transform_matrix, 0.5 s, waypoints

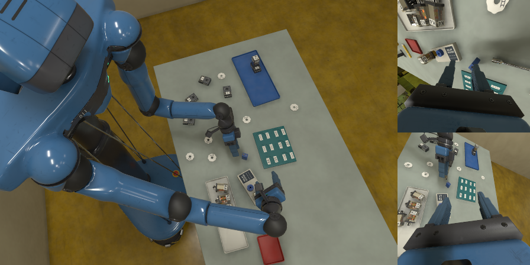R 629 17 1106, -23 77 -60, 62 59 52, 64. L 469 176 906, 39 -37 -84, -19 86 -47, 40. Base. Camera 588 -339 2294, -20 36 -91, 95 31 -9
right matrix: -0.746 0.625 -0.229 0.629 0.256 0.586 0.769 0.017 0.614 0.515 -0.597 1.106; gripper: 0.064
left matrix: -0.900 -0.190 0.393 0.469 -0.343 0.864 -0.369 0.176 -0.270 -0.467 -0.842 0.906; gripper: 0.040
base: 0.000 0.000 0.000

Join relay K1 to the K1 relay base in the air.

right matrix: -0.746 0.625 -0.229 0.629 0.255 0.586 0.769 0.017 0.615 0.515 -0.597 1.106
left matrix: -0.903 0.354 0.245 0.482 0.255 0.898 -0.358 0.076 -0.347 -0.261 -0.901 0.905
